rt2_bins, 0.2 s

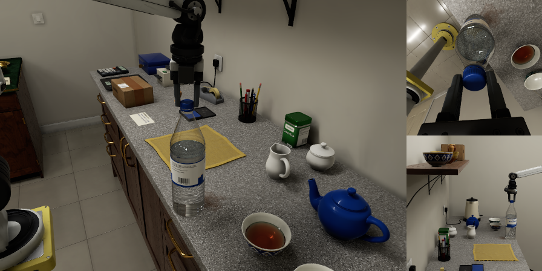R 513 34 317, -1 1 -100, 88 -47 -2, 30. Camera 267 -505 553, 41 77 -48, 88 -47 1

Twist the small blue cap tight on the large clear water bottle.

0 128 128 128 128 128 128 253
